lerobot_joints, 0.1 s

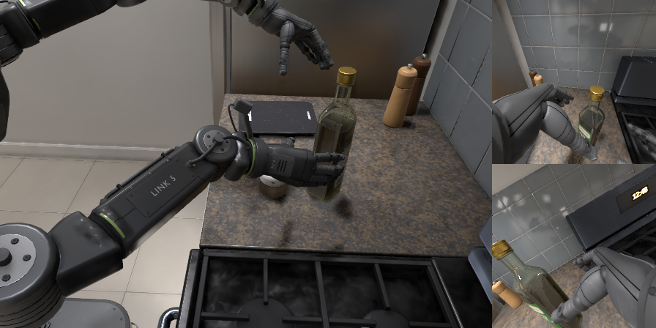R joints 77 21 -80 78 13 -43 146, 725 22 175, 53 78 -34, 83 -56 0, 81, tips 13 -10 103, 18 86 105, 4 89 106, -10 90 103, -23 88 86. L joints 110 36 -100 76 79 -51 87, 707 146 278, 28 -57 -77, -89 -45 1, 81, tips 13 11 103, 17 -89 104, 3 -89 105, -10 -90 102, -23 -86 87. Torso joints 738. Camera 612 -521 570, -1 78 -62, 100 4 2
{"right_j1.pos": 76.6, "right_j2.pos": 20.6, "right_j3.pos": -79.9, "right_j4.pos": 78.4, "right_j5.pos": 13.1, "right_j6.pos": -42.9, "right_j7.pos": 145.9, "right_grip.pos": 100, "right_thumb_x.pos": 12.9, "right_thumb_y.pos": -10.2, "right_thumb_z.pos": 103.1, "right_index_x.pos": 17.9, "right_index_y.pos": 85.7, "right_index_z.pos": 105.4, "right_middle_x.pos": 3.6, "right_middle_y.pos": 89.4, "right_middle_z.pos": 105.5, "right_ring_x.pos": -10.0, "right_ring_y.pos": 89.6, "right_ring_z.pos": 102.6, "right_little_x.pos": -23.2, "right_little_y.pos": 87.8, "right_little_z.pos": 85.7, "left_j1.pos": 110.1, "left_j2.pos": 36.3, "left_j3.pos": -99.6, "left_j4.pos": 75.6, "left_j5.pos": 79.3, "left_j6.pos": -50.5, "left_j7.pos": 87.5, "left_grip.pos": 100, "left_thumb_x.pos": 12.9, "left_thumb_y.pos": 10.8, "left_thumb_z.pos": 103.1, "left_index_x.pos": 17.5, "left_index_y.pos": -88.8, "left_index_z.pos": 104.3, "left_middle_x.pos": 3.0, "left_middle_y.pos": -89.4, "left_middle_z.pos": 105.3, "left_ring_x.pos": -10.2, "left_ring_y.pos": -90.1, "left_ring_z.pos": 101.8, "left_little_x.pos": -22.7, "left_little_y.pos": -85.6, "left_little_z.pos": 87.0, "t1.pos": 738.3}

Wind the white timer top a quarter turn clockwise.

{"right_j1.pos": 76.9, "right_j2.pos": 32.5, "right_j3.pos": -79.7, "right_j4.pos": 90.8, "right_j5.pos": 16.5, "right_j6.pos": -42.4, "right_j7.pos": 144.2, "right_grip.pos": 100, "right_thumb_x.pos": 12.8, "right_thumb_y.pos": -10.4, "right_thumb_z.pos": 102.9, "right_index_x.pos": 18.1, "right_index_y.pos": 89.1, "right_index_z.pos": 103.7, "right_middle_x.pos": 3.5, "right_middle_y.pos": 89.5, "right_middle_z.pos": 105.5, "right_ring_x.pos": -10.0, "right_ring_y.pos": 89.6, "right_ring_z.pos": 102.6, "right_little_x.pos": -23.0, "right_little_y.pos": 88.0, "right_little_z.pos": 85.9, "left_j1.pos": 114.3, "left_j2.pos": 37.8, "left_j3.pos": -103.8, "left_j4.pos": 85.5, "left_j5.pos": 76.6, "left_j6.pos": -62.4, "left_j7.pos": 90.2, "left_grip.pos": 100, "left_thumb_x.pos": 12.5, "left_thumb_y.pos": 11.2, "left_thumb_z.pos": 103.0, "left_index_x.pos": 17.4, "left_index_y.pos": -88.7, "left_index_z.pos": 104.4, "left_middle_x.pos": 2.9, "left_middle_y.pos": -89.2, "left_middle_z.pos": 105.1, "left_ring_x.pos": -10.2, "left_ring_y.pos": -90.3, "left_ring_z.pos": 101.7, "left_little_x.pos": -23.2, "left_little_y.pos": -87.9, "left_little_z.pos": 85.5, "t1.pos": 737.7}
